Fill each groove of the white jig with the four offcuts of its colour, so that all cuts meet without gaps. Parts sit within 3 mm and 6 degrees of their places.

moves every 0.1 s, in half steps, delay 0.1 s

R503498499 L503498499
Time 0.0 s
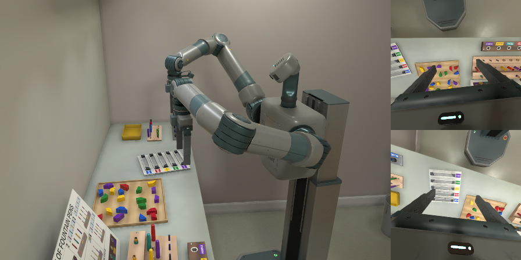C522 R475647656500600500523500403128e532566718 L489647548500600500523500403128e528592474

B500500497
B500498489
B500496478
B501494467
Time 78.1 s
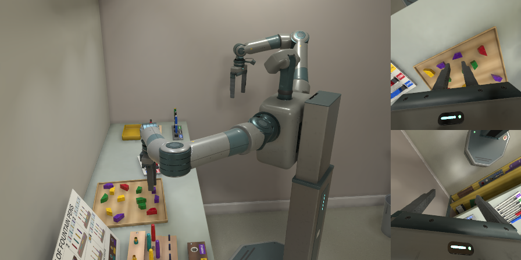C522 R565647754500600500444500417128e649566754 L453703578500600500490500400036e486628500

L511508392498458499500
L508514419498470499500
L507520445499480502500
L505520471499490502500
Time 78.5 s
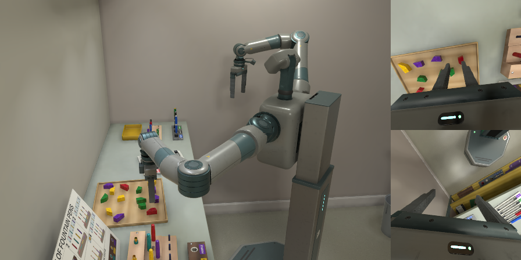C522 R565647754500600500444500417128e649566754 L455704559500600500516500401036e500637487

L503518488
hold
hold
hold
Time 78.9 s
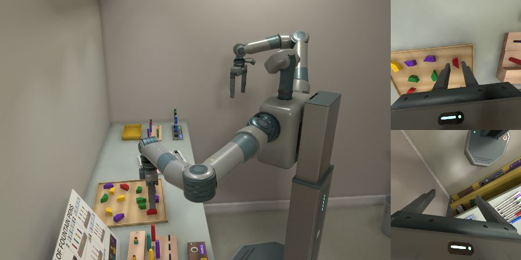C522 R565647754500600500444500417128e649566754 L455708555500600500520500402036e504639485

hold
hold
hold
L503498504
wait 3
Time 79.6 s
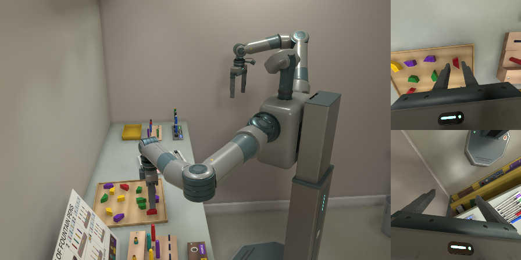C522 R565647754500600500444500417128e649566754 L455708556500600500520500402036e503639485

hold
L501512498
L500528500
L500538500
L503538499
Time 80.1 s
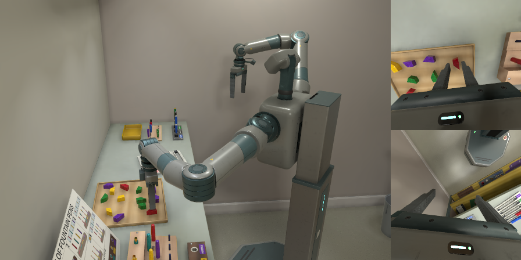C522 R565647754500600500444500417128e649566754 L455710556500600500520500402036e503639485

L501526498
L503514499
hold
hold
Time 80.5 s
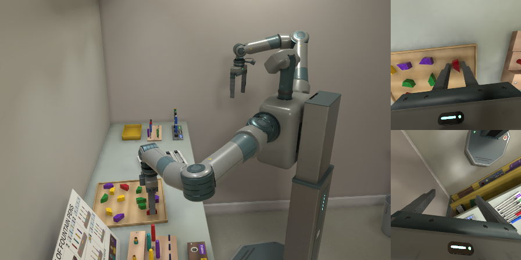C522 R565647754500600500444500417128e649566754 L455715556500600500520500402036e503639486

hold
L502498501500498500464
hold
hold
